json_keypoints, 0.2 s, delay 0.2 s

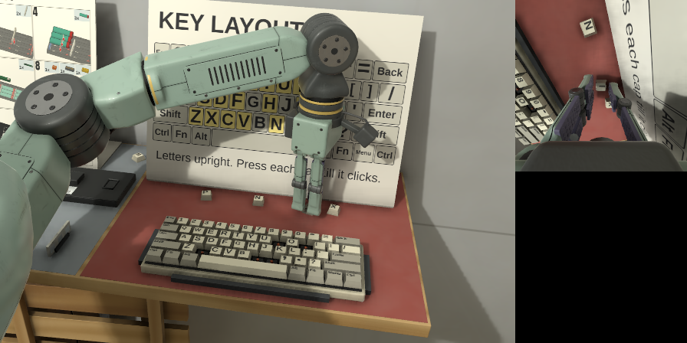R 593 -449 29, 0 0 -100, 88 -48 0, 24. Camera -89 -306 474, 86 -7 -50, -6 -100 4
{"arm": {"points": [593.5, -448.8, 149.1, 574.1, -438.0, 29.1, 612.8, -459.0, 29.0]}}

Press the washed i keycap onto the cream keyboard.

{"arm": {"points": [593.7, -448.8, 144.0, 584.8, -444.0, 24.0, 602.4, -453.5, 24.0]}}
